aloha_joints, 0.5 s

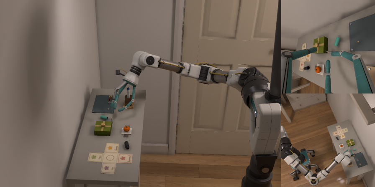R joints 47 56 -24 97 89 -75 150, 699 -320 73, 43 56 -70, -43 -56 -71, 42, tips 0 -47 200, 15 9 200, -16 9 200. Torso joints 287. Base. Camera 502 1375 1301, 3 -83 -56, -100 -4 0
[0.815, 0.975, -0.414, 1.688, 1.545, -1.302, 2.615, 0.24, 0.000, -0.047, 0.200, 0.015, 0.009, 0.200, -0.016, 0.009, 0.200, 0.287, 0.000, 0.000, 0.000]

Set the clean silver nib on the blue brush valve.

[0.810, 0.949, -0.433, 1.674, 1.519, -1.285, 2.605, 0.24, 0.000, -0.046, 0.200, 0.016, 0.009, 0.200, -0.016, 0.009, 0.200, 0.287, 0.000, 0.000, 0.000]
